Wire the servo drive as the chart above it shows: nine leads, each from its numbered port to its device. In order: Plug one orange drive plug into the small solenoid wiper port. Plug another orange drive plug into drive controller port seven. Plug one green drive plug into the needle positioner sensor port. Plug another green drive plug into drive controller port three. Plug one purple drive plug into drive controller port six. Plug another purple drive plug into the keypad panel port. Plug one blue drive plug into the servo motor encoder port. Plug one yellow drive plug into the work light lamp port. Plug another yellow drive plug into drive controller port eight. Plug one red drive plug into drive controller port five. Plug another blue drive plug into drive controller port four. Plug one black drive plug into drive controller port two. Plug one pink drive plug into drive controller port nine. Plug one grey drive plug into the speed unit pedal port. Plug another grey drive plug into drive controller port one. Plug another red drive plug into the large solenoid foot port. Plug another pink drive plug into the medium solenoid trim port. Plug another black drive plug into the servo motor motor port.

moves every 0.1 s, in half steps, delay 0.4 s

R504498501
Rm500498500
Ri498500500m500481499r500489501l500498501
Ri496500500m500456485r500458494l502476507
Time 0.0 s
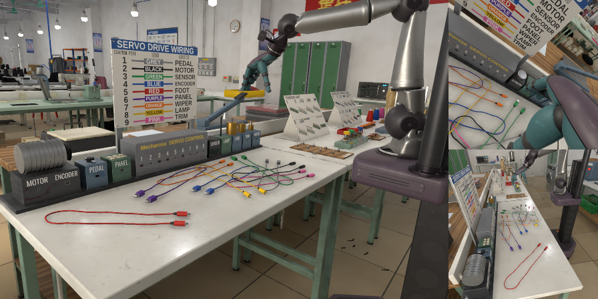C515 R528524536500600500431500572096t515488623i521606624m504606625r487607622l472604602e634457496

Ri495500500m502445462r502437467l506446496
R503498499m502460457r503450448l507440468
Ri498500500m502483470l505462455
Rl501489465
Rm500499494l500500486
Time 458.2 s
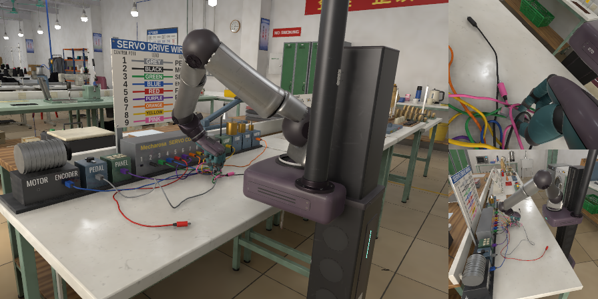C515 R494598527505598520598500478004t515533624i516558625m507545563r490542556l478542551e486496450

R499492491496452499500
R499494493496456499500
R500496496498470499500
hold
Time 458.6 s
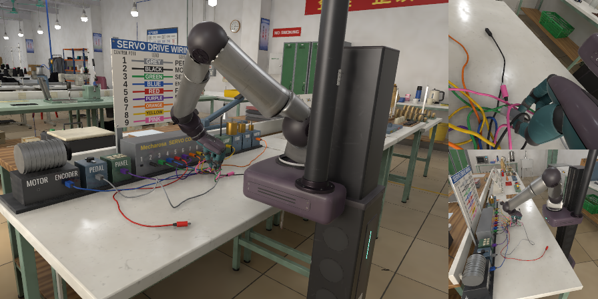C515 R493594525499597526600500501004t515533624i516558625m507545563r490542556l478542551e491492442

R503498499
hold
hold
R501496498488494497500
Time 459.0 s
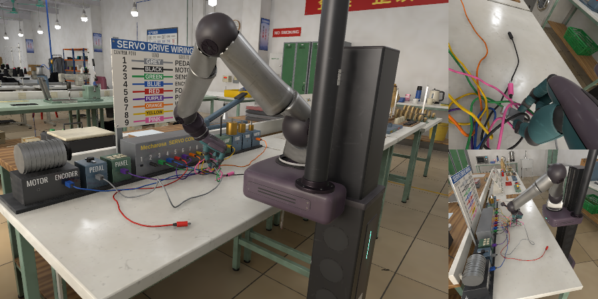C515 R492594524495597524598500522004t515533624i516558625m507545563r490542556l478542551e495489439

R501492498477490493500
R500490496465484490500
R500490496460482488500
R499492493458478486500
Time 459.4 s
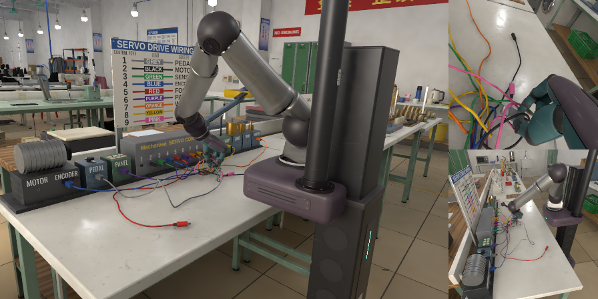C515 R492593523494597522597500525004t515533624i516558625m507545563r490542556l478542551e495488439

R499492493459474484500
R497494492461472484500
R497494492464470483500
R497496492467472485500
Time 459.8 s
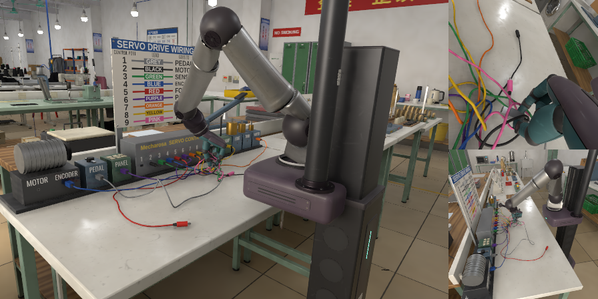C515 R492592522499600504594500533004t515533624i516558625m507545563r490542556l478542551e496485445

R499496493474474485500
R500496496482482491500
hold
hold
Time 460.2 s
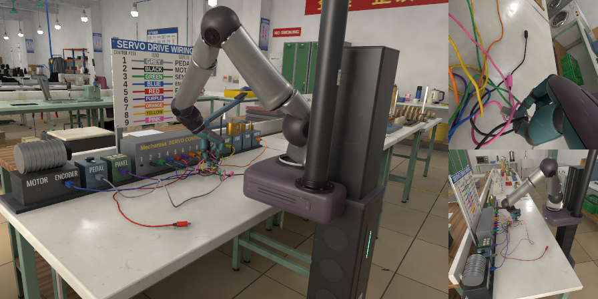C515 R491591520511598481587500549004t515533624i516558625m507545563r490542556l478542551e496483454

R503500499498500499500
hold
hold
hold
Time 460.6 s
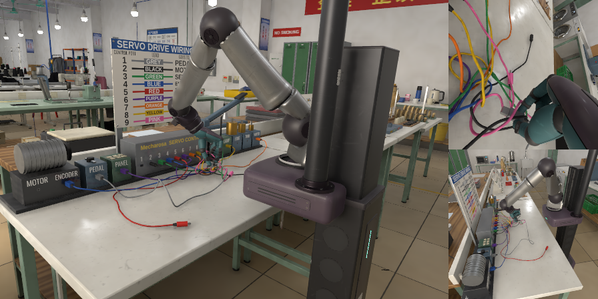C515 R491591519517595475583500556004t515533624i516558625m507545563r490542556l478542551e496483456

hold
hold
hold
hold
hold
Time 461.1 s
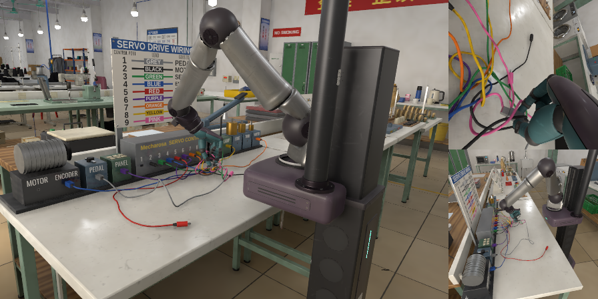C515 R491591519517595474583500556004t515533624i516558625m507545563r490542556l478542551e495483456

hold
hold
hold
hold
hold
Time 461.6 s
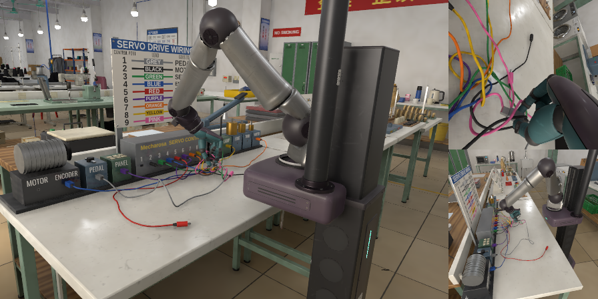C515 R491591519517595474583500556004t515533624i516558625m507545563r490542556l478542551e495483456

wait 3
R502498494502486501500
R500498489504470501500
R499498482505456504500
R498500478506450507500
R497500475506446507500
R497500475506444507500
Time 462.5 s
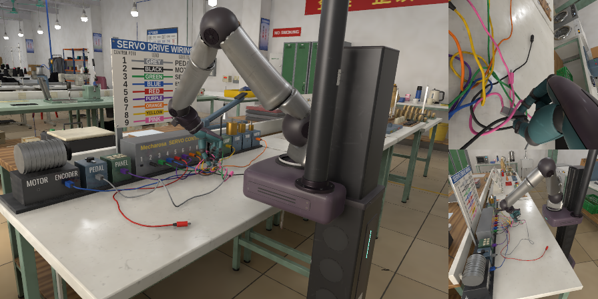C515 R491591518518595475581500559004t515533624i516558625m507545563r490542556l478542551e496483455

R497500475504442506500
R498500478503444508500
R498500478503444508500
R498500478503444508500
